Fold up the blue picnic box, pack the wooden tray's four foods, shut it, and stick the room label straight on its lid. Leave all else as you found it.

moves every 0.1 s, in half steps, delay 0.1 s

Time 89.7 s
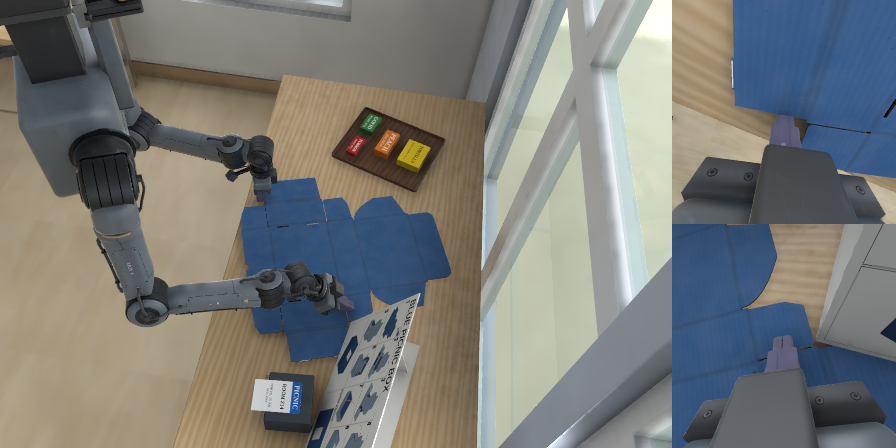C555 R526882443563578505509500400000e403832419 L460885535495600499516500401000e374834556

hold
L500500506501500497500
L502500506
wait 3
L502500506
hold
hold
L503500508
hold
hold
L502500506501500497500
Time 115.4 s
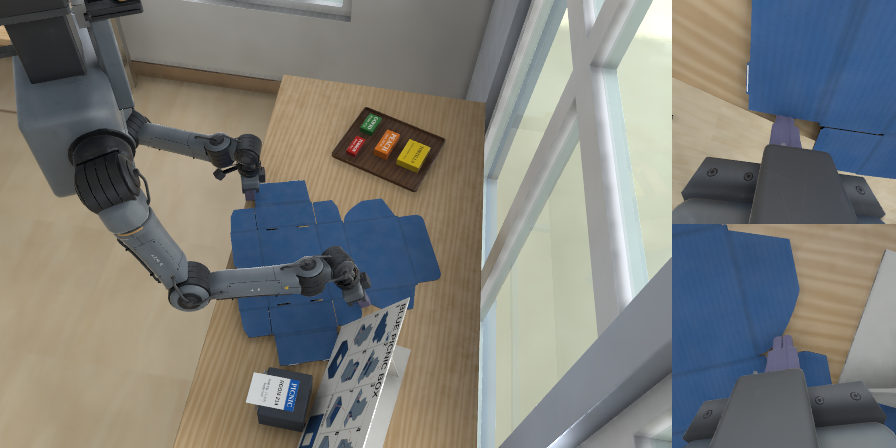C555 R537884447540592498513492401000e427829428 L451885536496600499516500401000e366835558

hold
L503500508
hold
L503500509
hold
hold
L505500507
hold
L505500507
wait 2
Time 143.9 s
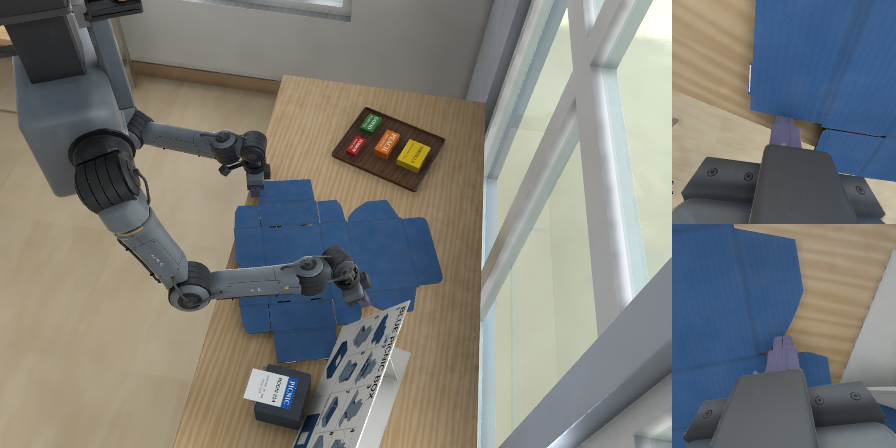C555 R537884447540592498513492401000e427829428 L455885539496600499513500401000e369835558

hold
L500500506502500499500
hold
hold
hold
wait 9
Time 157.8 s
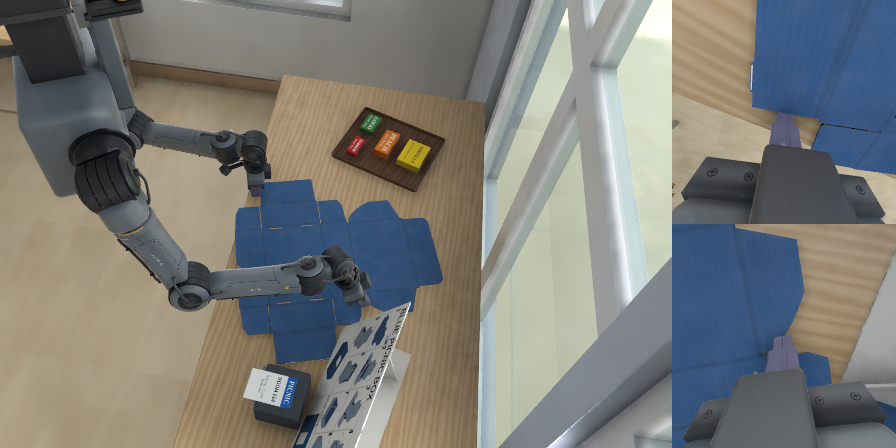C555 R537884447540592498513492401000e427829428 L456885540496600499512500401000e369835558

hold
L498500505
hold
L499500504
hold
hold
L499500504
hold
hold
L502500506
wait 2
L502500506
hold
L502500506501502497500
hold
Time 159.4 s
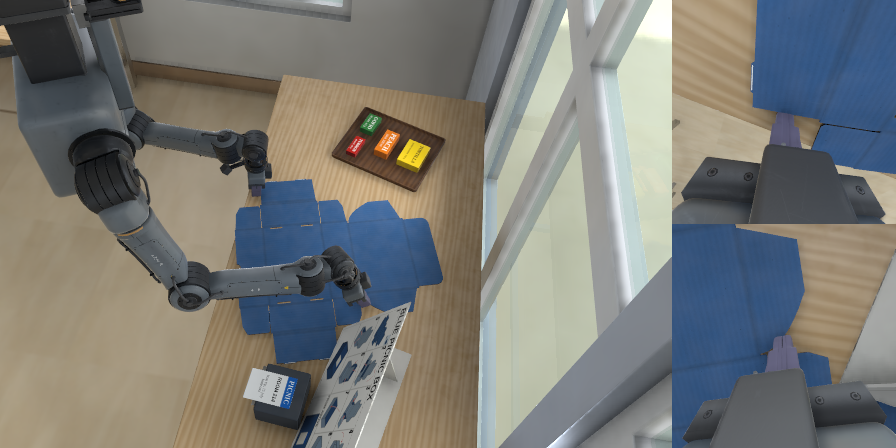C555 R537884447540591498513492401000e427829428 L456885540496600499512500401000e369835558

L503500508
hold
hold
L505500507
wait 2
L505500507
hold
L505500507
hold
L505500507
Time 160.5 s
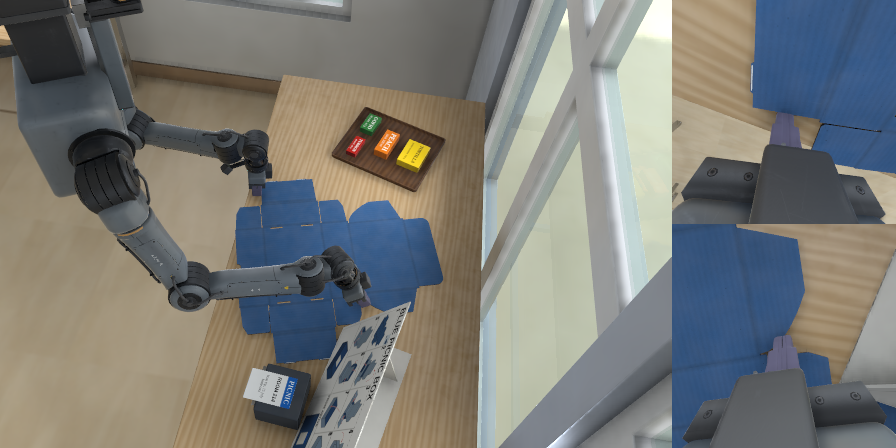C555 R537884447540591498513492401000e427829428 L456885540495600499510500401000e370835557

hold
L505500509
L505500509501500497500
hold
L505500509501500497500
hold
hold
L505500509
hold
L505500507
L505500507
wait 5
L505500507
hold
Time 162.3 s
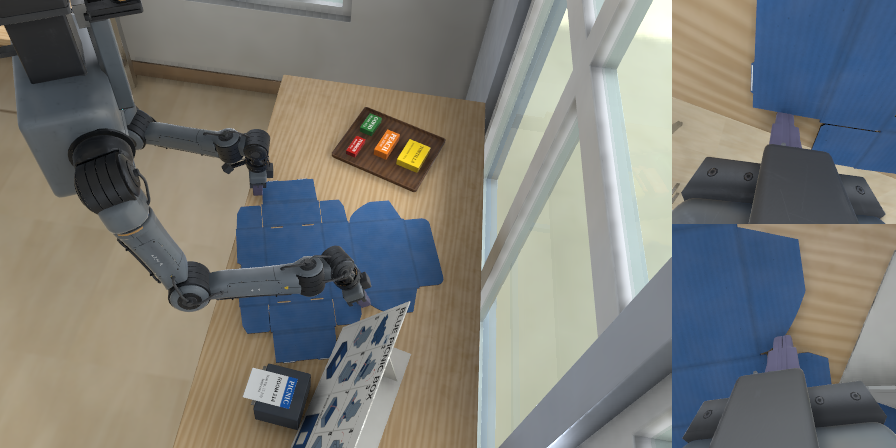C555 R537884447540591498513492401000e427829428 L457885541495600500510500401000e370835557

hold
hold
hold
hold
hold
hold
L505500507
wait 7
L504500505
hold
L504500505499502498500
hold
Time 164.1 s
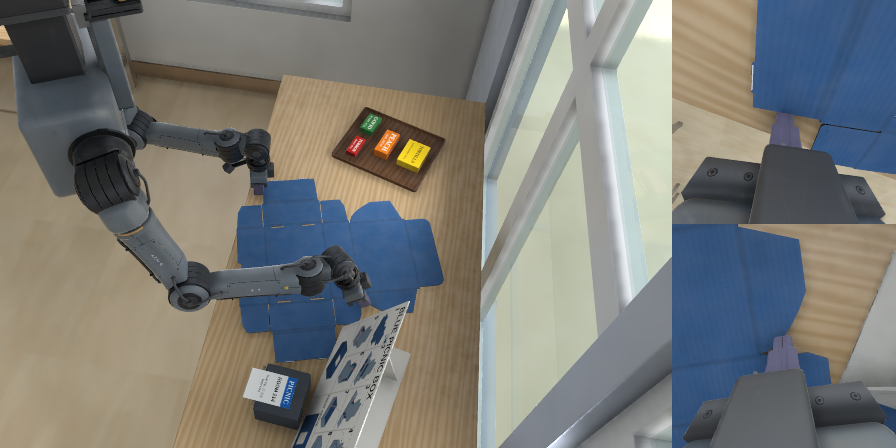C555 R537884447540591498513492401000e427829428 L457885541495600499510500400000e371834557

L504500505501500497500
hold
L504500505
hold
hold
L504500505
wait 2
L504500505
hold
L504500505
hold
L504500505
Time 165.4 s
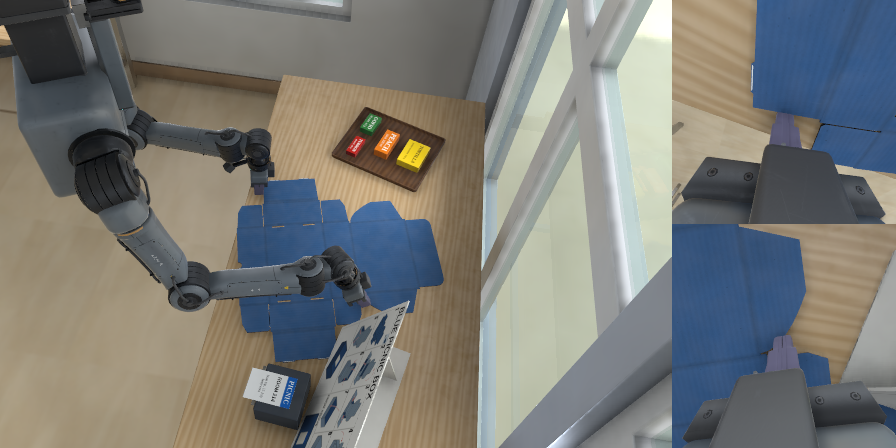C555 R537884447540591498513492401000e427829428 L458885542495600499509500400000e371834557

hold
L504500505
hold
L504500505
hold
L504500505
hold
L504500505
hold
L504500505
hold
L504500505
hold
L504500505
hold
L505500507
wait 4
L504500505501500497500
hold
L504500505
hold
L505500507
hold
hold
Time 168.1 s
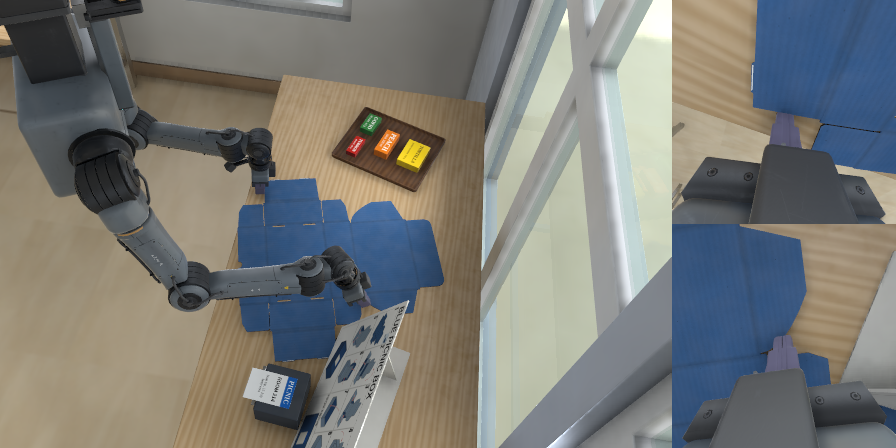C555 R537884447540591498513492401000e427829428 L459885542495600499509500400000e372834557

hold
hold
hold
hold
L505500507
hold
hold
hold
hold
hold
L505500507
hold
hold
hold
hold
hold
L505500507501500497500
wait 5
L504500505
hold
hold
L504500505
hold
L505500507
hold
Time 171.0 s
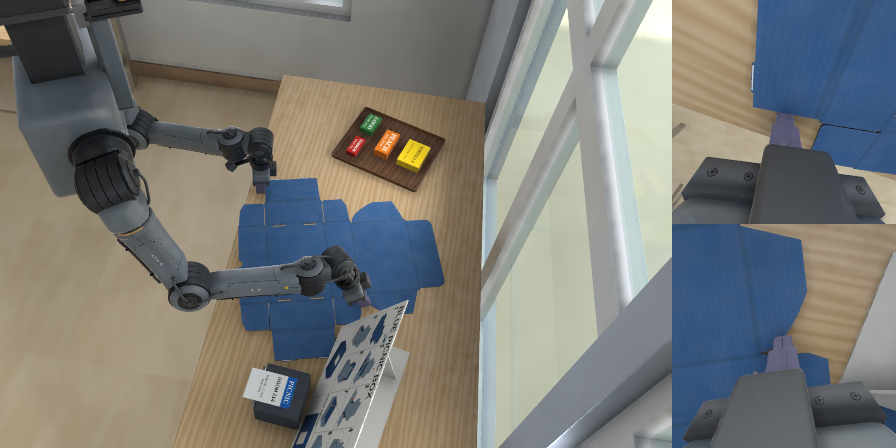C555 R537884447540591498513492401000e427829428 L459885543495600500509500400000e372834557

hold
hold
hold
hold
L505500507501502497500
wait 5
L506500504
hold
hold
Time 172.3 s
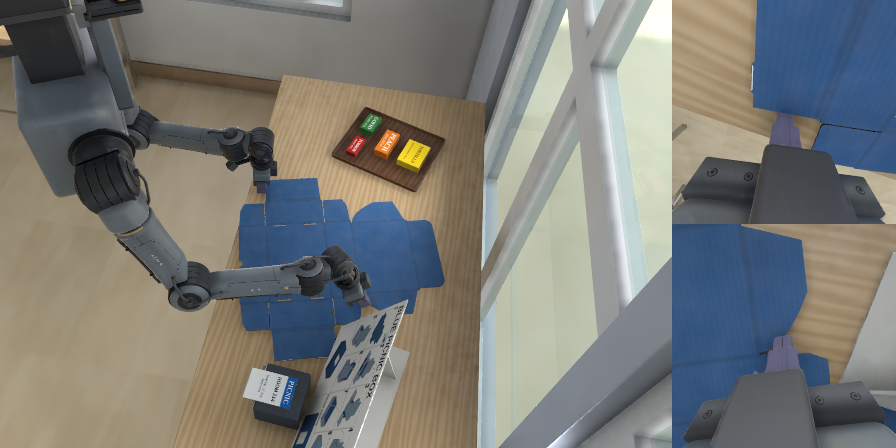C555 R537884447540591498513492401000e427829428 L460885543495600500507500400000e373834557

hold
L505500507
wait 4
L504500505
hold
L504500505
hold
L504500505
hold
L506500504
hold
hold
L504500505
hold
L505500507
hold
hold
hold
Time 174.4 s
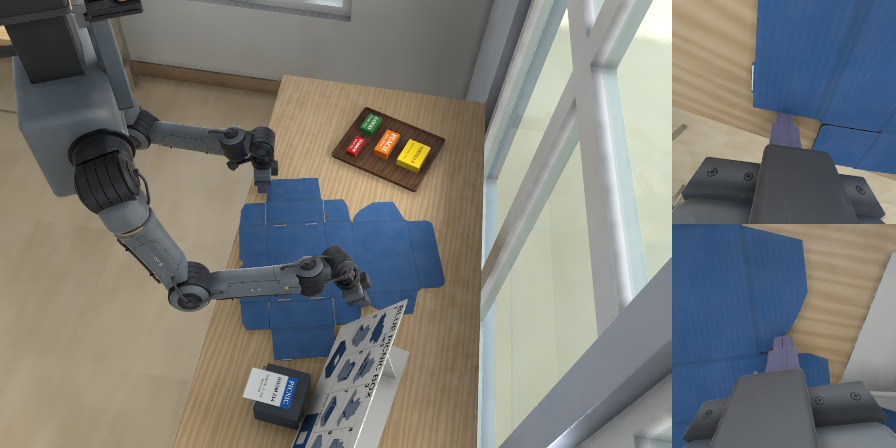C555 R537884447540591498513492401000e427829428 L460885543495600500507500400000e373834557

hold
L504500505
hold
L504500505
L504500505499502496500
hold
L504500505501500497500
hold
L506500504
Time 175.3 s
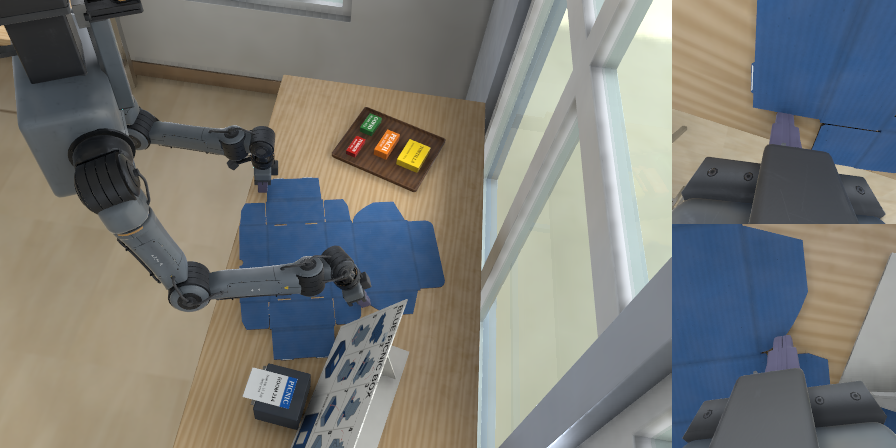C555 R537884447540591498513492401000e427829428 L460885544495600499506500400000e373834557

hold
hold
hold
L504500505
hold
L506500504
hold
hold
hold
L504500505
hold
L506500504
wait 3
L506500504
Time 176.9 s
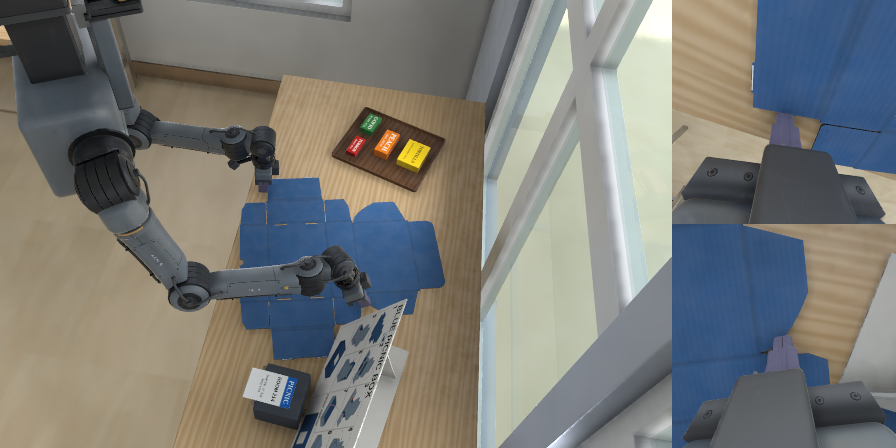C555 R537884447540591498513492401000e427828428 L461885544495600500507500400000e374834557

hold
hold
hold
L506500504
hold
hold
L506500504501502497500
hold
hold
L506500504
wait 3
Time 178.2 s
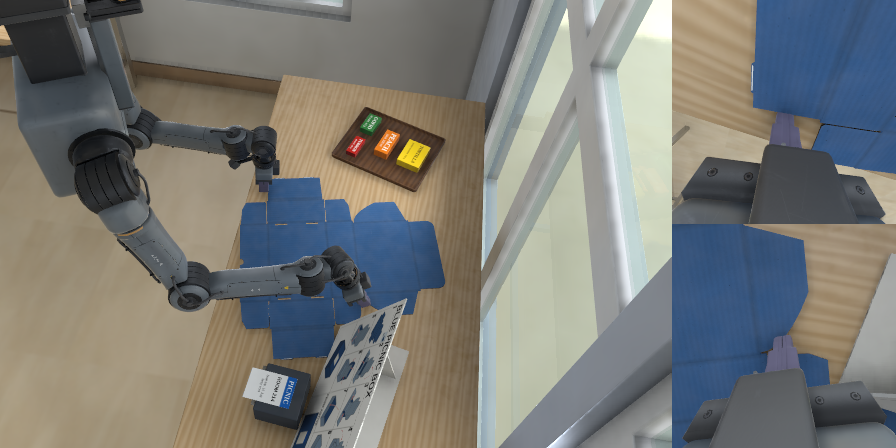C555 R537884447540591498513492401000e427828428 L461885544495600500506500400000e374834557

L506500504
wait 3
L506500504
hold
hold
L506500506
hold
hold
L506500506501500496500
hold
hold
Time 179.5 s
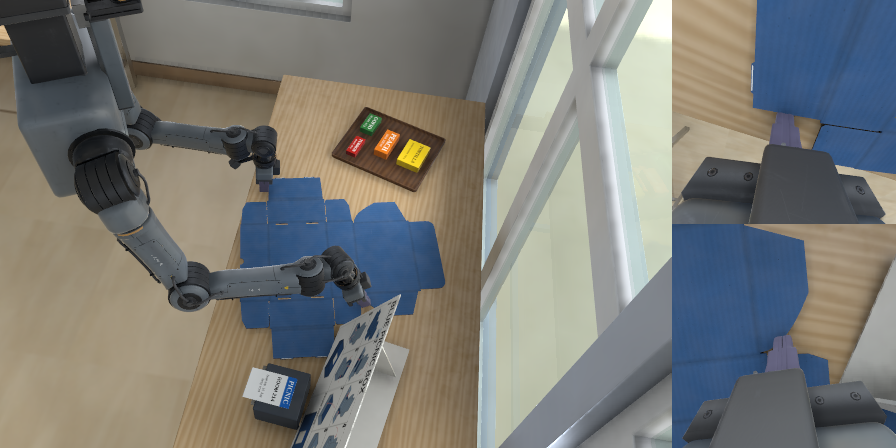C555 R537884447541591498513492401000e427828428 L462885544495600500505500400000e374834557

hold
hold
hold
hold
L506500506
hold
hold
hold
hold
L506500506
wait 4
L506500506
hold
hold
hold
L506500506
hold
hold
L506500506
hold
hold
L506500506501502497500
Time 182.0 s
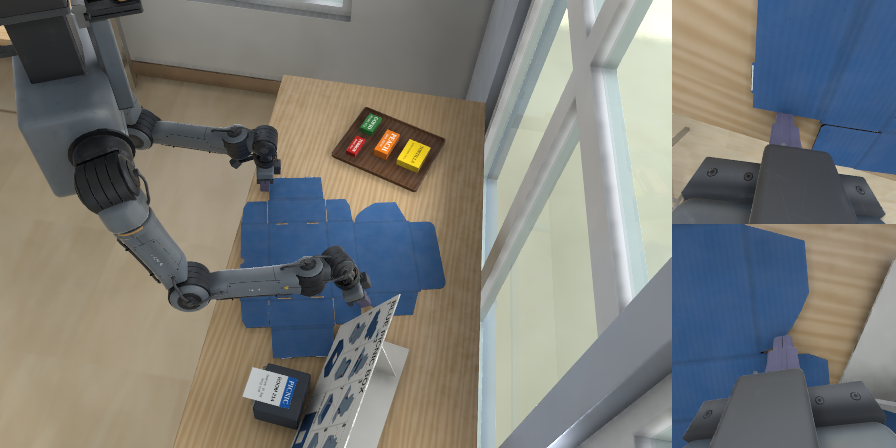C555 R537884447541591498513492401000e427828428 L462885545495600500505500400000e375834557

hold
hold
L506500506
hold
hold
hold
L506500506
hold
hold
hold
L506500506
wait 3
L506500506
hold
hold
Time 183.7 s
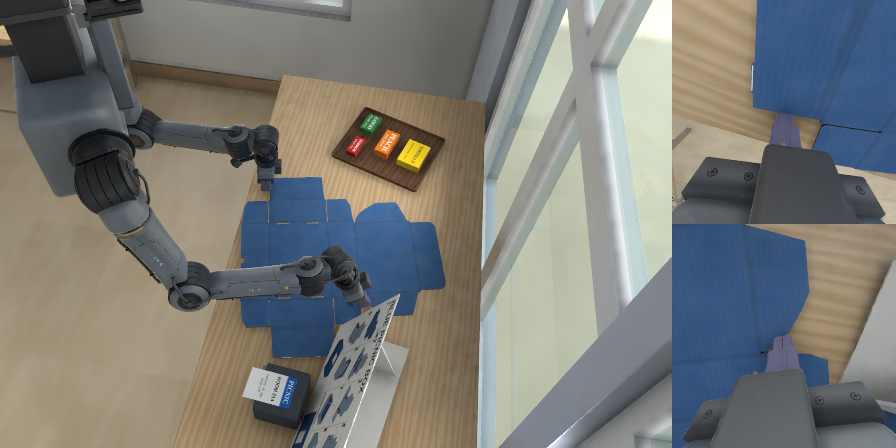C555 R537884447541591498513492401000e427828428 L463885545495600500504500400000e376834557

hold
hold
hold
L504500505
L504500505
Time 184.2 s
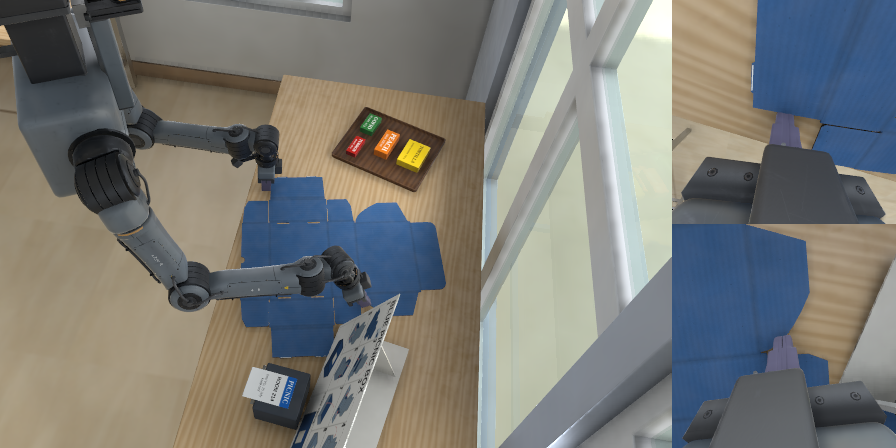C555 R537884447541591498513492401000e427829428 L463885545495600500504500400000e376833557

hold
hold
hold
hold
L499502503499500498500
